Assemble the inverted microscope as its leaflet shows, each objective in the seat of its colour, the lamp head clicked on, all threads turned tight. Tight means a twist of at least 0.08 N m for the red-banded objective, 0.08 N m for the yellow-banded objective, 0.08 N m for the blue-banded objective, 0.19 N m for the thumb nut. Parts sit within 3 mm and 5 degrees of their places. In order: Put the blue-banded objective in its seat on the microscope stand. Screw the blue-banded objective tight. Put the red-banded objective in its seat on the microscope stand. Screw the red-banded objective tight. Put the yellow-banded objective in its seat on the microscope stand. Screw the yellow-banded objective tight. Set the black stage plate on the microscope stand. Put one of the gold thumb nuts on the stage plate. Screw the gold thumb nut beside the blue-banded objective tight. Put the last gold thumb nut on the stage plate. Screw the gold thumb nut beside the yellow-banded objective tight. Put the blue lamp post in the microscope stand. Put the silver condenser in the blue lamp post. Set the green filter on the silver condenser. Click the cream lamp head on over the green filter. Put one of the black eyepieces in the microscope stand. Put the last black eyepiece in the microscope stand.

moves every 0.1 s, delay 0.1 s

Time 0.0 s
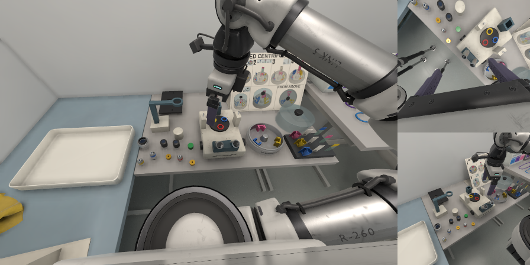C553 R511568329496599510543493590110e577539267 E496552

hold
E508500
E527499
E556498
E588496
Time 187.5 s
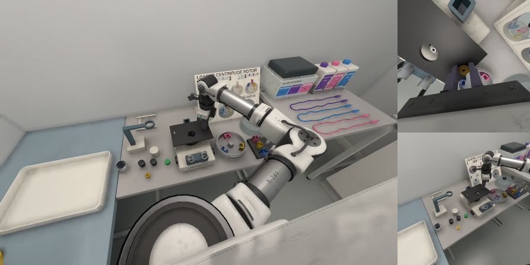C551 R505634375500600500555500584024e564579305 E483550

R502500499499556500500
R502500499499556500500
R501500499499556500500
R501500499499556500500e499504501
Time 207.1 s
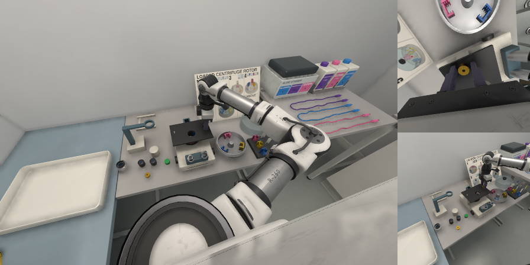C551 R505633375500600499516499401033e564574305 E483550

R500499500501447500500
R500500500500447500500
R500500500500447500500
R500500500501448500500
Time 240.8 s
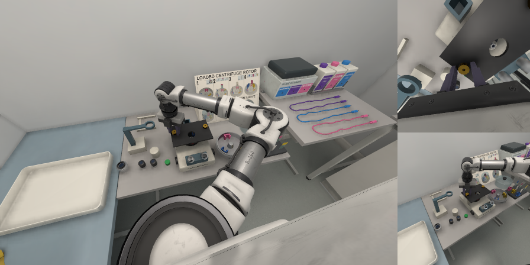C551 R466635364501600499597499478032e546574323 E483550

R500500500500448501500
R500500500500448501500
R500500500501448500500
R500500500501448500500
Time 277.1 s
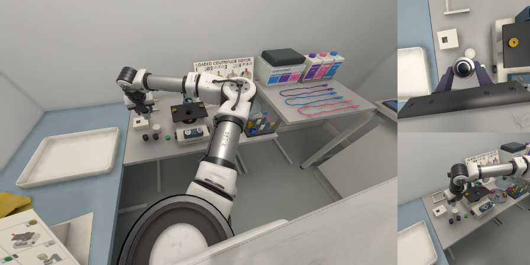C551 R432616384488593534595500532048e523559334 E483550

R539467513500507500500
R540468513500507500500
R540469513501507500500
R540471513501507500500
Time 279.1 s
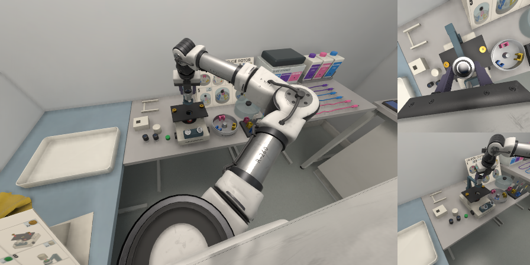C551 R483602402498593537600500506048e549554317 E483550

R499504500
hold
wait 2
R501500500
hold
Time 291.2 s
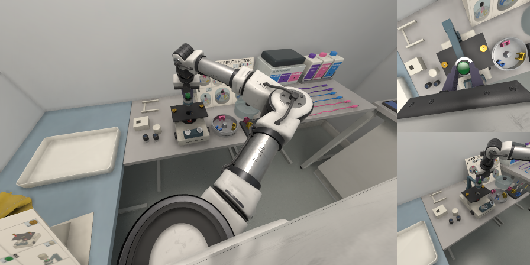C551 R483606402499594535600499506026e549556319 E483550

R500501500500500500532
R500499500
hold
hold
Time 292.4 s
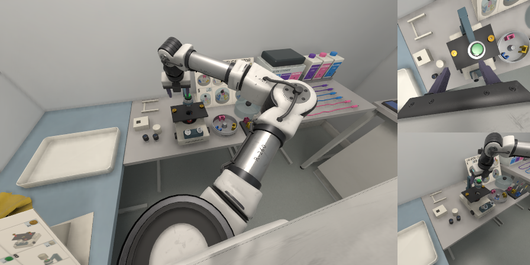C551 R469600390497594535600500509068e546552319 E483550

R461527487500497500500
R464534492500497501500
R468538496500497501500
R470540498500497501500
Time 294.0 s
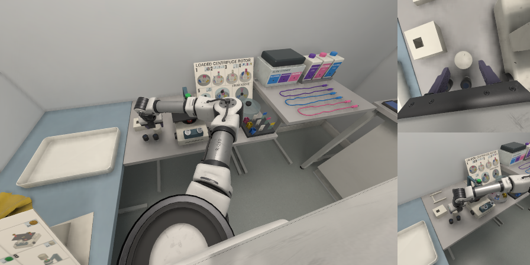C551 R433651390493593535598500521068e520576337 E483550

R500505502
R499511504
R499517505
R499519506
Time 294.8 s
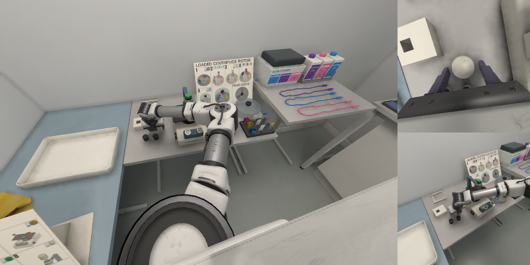C551 R433661393493593535598500521068e518582337 E483550

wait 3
R500500500500500500460
R500500500500500500460
R500500500500500500460
hold
hold
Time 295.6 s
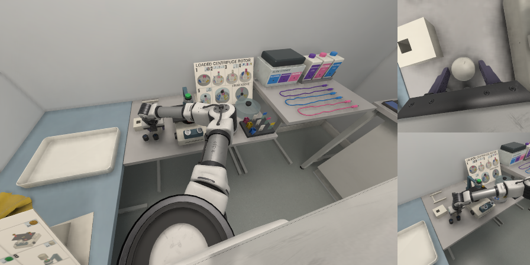C551 R432662394493593535598500521068e517583338 E483550

R500500500500500500460
R500500500500500500490
R500500500500500500490
R500495500500500500490
R500487500
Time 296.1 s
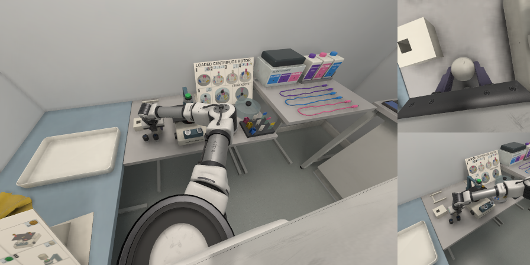C551 R432662394493593535598500521047e517583338 E483550

R502473501500501500500
R505459501
R509451502500502500500
R514449503
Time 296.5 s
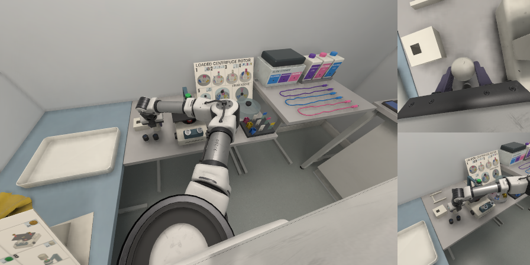C551 R434649394493593536598500520047e520574337 E483550

R516450503500502500500
R519451503500503500500
R520451502500503500500
R521452502500503500500
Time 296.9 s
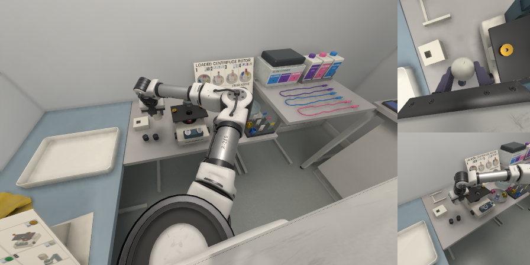C551 R440630395494593536599500517047e525566334 E483550

R522453502500503500500
R524453502501503500500
R526454502501503499500
R529456502500503500500
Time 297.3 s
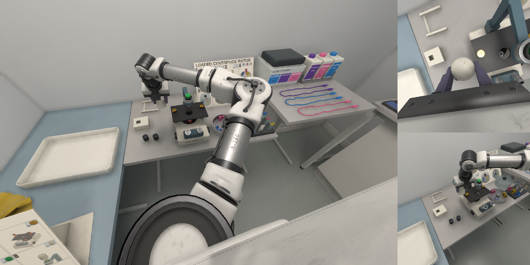C551 R451606396495593537599500512047e533553328 E483550

R533461504500502500500
R539468506500502500500
R544480508500503500500
R548494509
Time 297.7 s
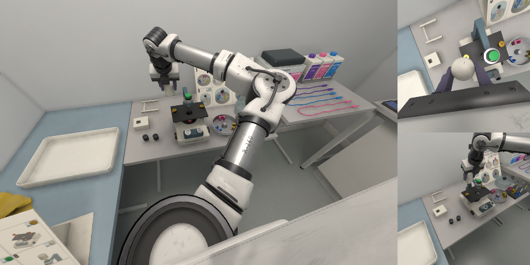C551 R464592398497593537600500509047e539548323 E483550

R542507509501502500500
R529514507
R515515504
R506512502
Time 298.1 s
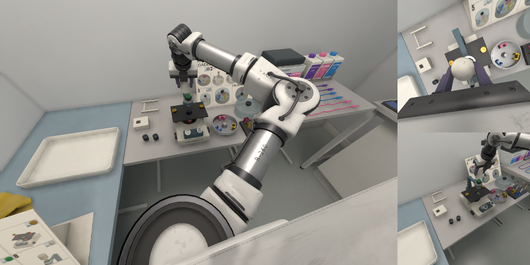C551 R482594402497593538600501506047e549551317 E483550

R501507501
hold
hold
hold
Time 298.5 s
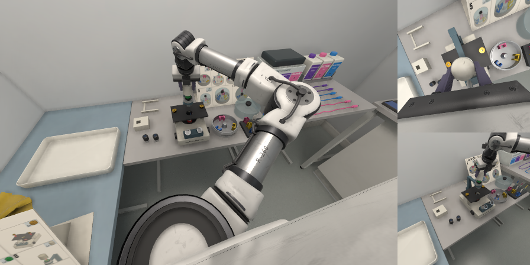C551 R483596402498593538600500506047e549552317 E483550

R500501500
R501503500499500499500
R501505500
R500505500
R500505500
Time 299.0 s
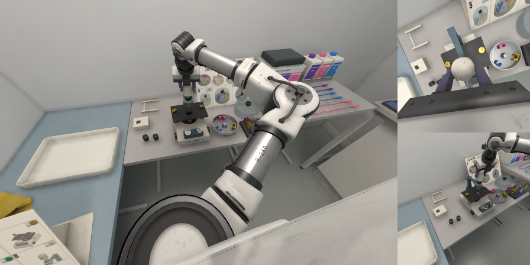C551 R483598402498593537600499506047e549552317 E483550

R500505500
R500505500
R500505500
R500504500
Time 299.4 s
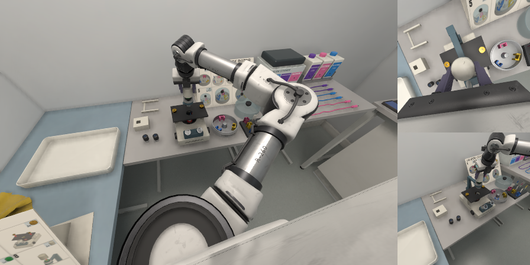C551 R483600402498593537600499506047e549553317 E483550

R500504500
R500504500
R500504500
R500505500
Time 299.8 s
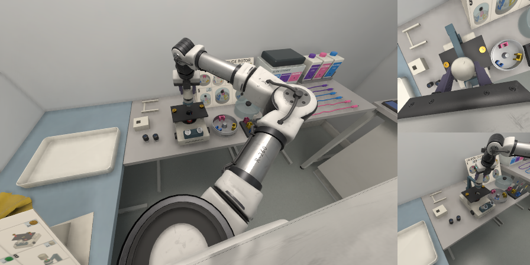C551 R483602402498593537600500506047e549554317 E483550

R500506500
R500506500
R500508500
R501509500
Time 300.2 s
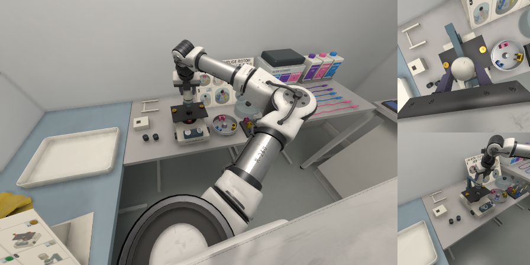C551 R483603402498593538600499506047e549555318 E483550

R501509501
R500509501
hold
R500508502
R500507503
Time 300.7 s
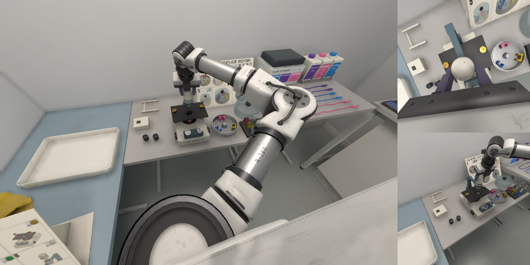C551 R483603403498592538600500506047e549555318 E483550

hold
hold
hold
R500501501
hold
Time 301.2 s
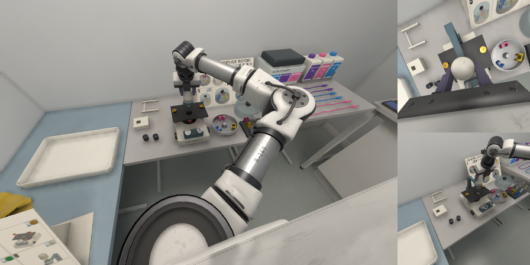C551 R483604403498593537600499506047e549555318 E483550

hold
hold
R500500500
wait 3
R500500500500500500514
hold
hold
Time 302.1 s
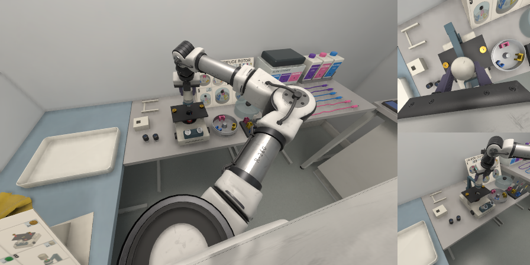C551 R483604403498593537600499506047e549555318 E483550

hold
hold
hold
R500499500
R500496498
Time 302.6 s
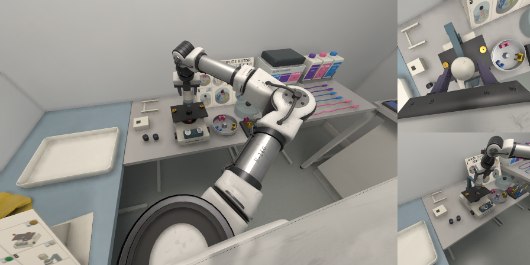C551 R483604403498593537600499506061e549555318 E483550

R500490495
R499481490500499500500
R495475485499497500500
R483475477499493499500
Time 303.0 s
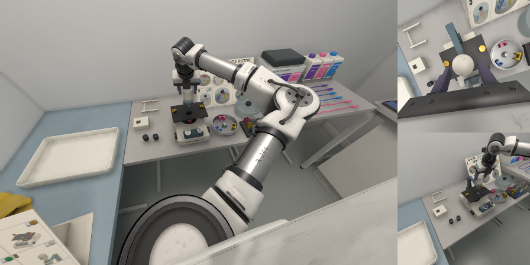C551 R483599400498593537600499506061e550553316 E483550

R470482469498489499500
R461497468497485499500
R458513472497483499500
R459527477498483499500
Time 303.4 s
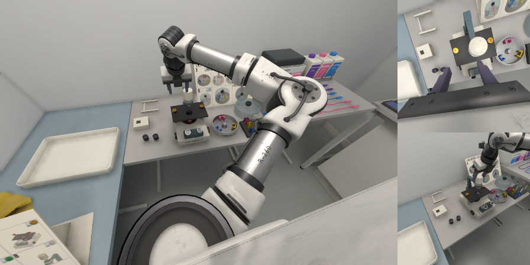C551 R471592389494594534598499521061e548548316 E483550

R461535482498482500500
R464539485498481500500
R466541488499481500500
R467541489499481501500
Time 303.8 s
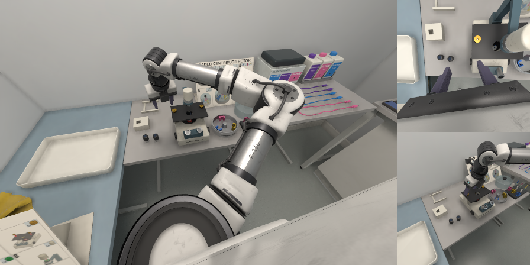C551 R453608379485595528586499550061e542558324 E483550

R467542490499481501500
R467543491500482501500
R467543492501482502500
R467543494501483502500
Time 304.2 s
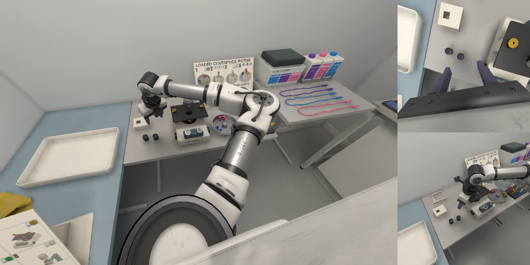C551 R438627375477595522569500572061e535569330 E483550

R469543496501484502500
R474540499501487502500
R481534501501490501500
R488524502501494501500
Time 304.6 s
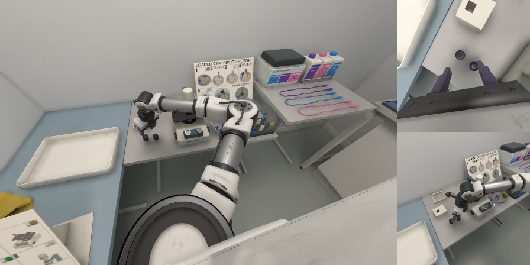C551 R426645373471594517551500586061e527579334 E483550

R493516502501496501500
R497508501
hold
hold
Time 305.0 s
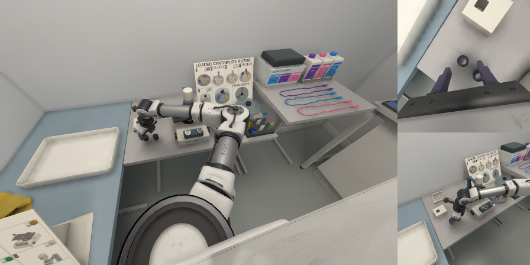C551 R423651374469594516547500588061e526582334 E483550

R499504500500500500489
R497510501
R495515502
R494517502
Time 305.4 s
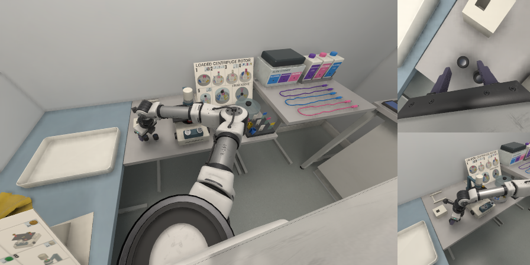C551 R422654374469594516547500588061e525583335 E483550

R495515502
R497512502
R498508501
R498505501
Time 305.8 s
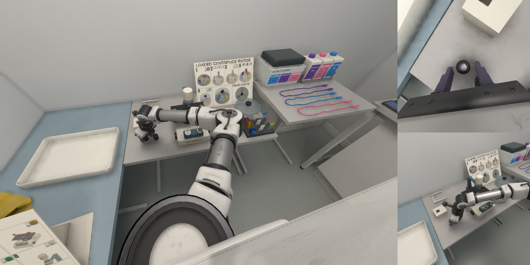C551 R420660375469594516547500588050e522587335 E483550

hold
R500501501
hold
R500500500
R500500500499500500460
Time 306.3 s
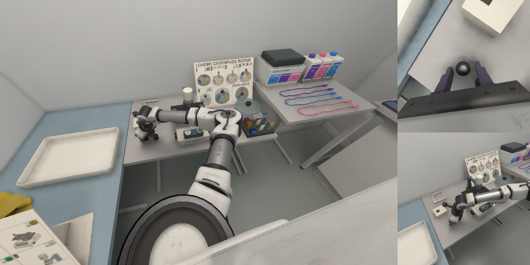C551 R420661375469594516547500588050e522587335 E483550

R500500500499500500460
R500500500500500500460
hold
R500500500500500500460
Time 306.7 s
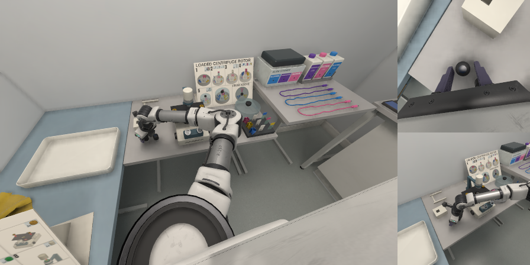C551 R420661375469594516547500588033e522588335 E483550

hold
R500498500
R500491499501499499500
R502482499502496499500
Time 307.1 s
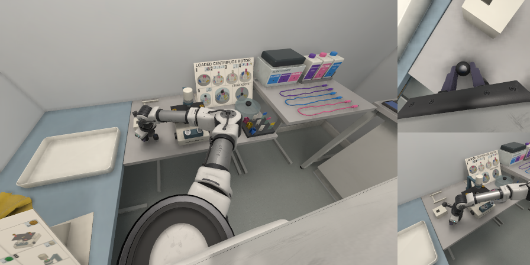C551 R420661375469594516547500588029e522587336 E483550

R508468495504488497500
R516458490507480495500
R522455486509475494500
R527458483509473493500e525473488
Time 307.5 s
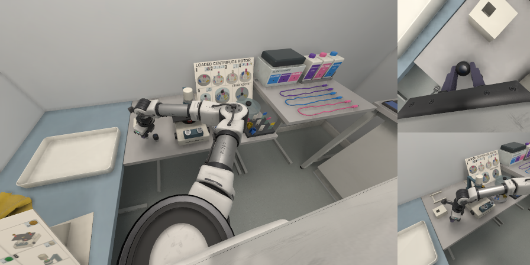C551 R423648373471594517531492595029e526579335 E483550

R529462482509471492500
R531466481509470492500
R532469481509470492500
R533471482509470492500
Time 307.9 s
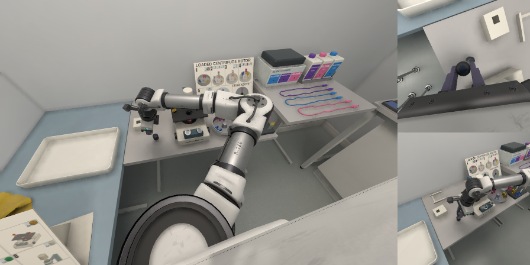C551 R437629365474595519482476596029e541564326 E483550

R535474483509470491500
R537477483509470491500
R541481485508470491500
R544486488507470491500
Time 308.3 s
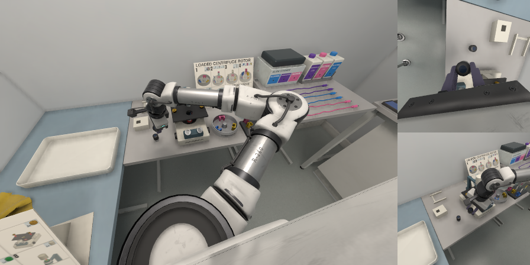C551 R451619358477595521445470578029e550559317 E483550

R547495493507470491500
R549504499507470491500
R547514507507471492500
R541523513507474492500
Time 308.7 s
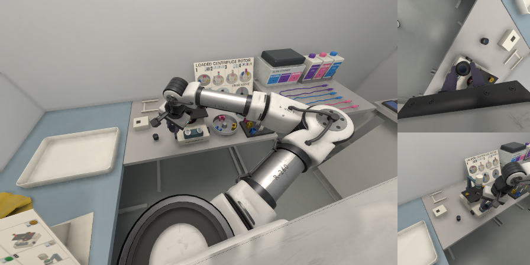C551 R471616355480596521413472542029e564559302 E483550

R528527517505479493500
R515526518504484495500
R504520514502490497500
R500512508
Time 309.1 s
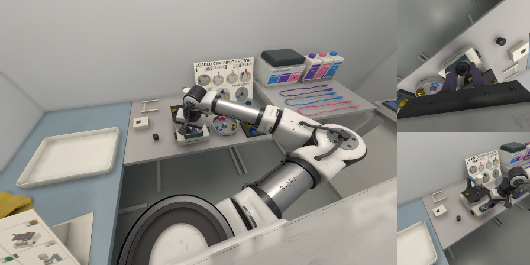C551 R484627362482596522403479510029e569566297 E483550

R499505504501499499500
hold
hold
hold
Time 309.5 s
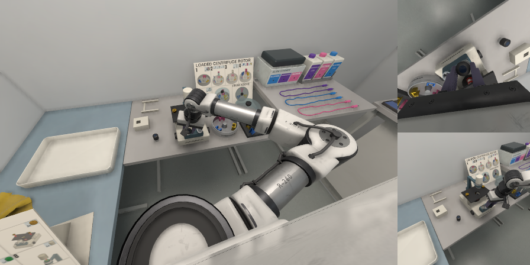C551 R483630364483596523402481506029e568567298 E483550

R500501500
R500503502
R500504503
R499504503
R499504502
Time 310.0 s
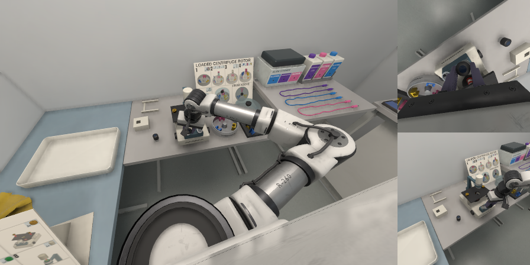C551 R484631365483596523402481506029e568568299 E483550

R499504502
R500504503
R500504504
R499505504
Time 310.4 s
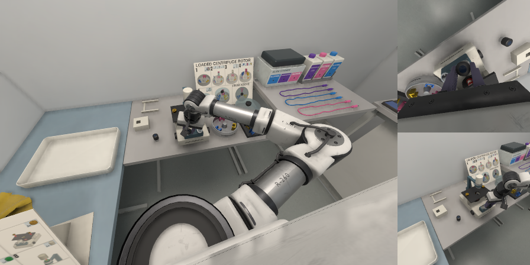C551 R483633366483596523402481506029e567569300 E483550

R499504503
R499504503
R499504503
R499504503
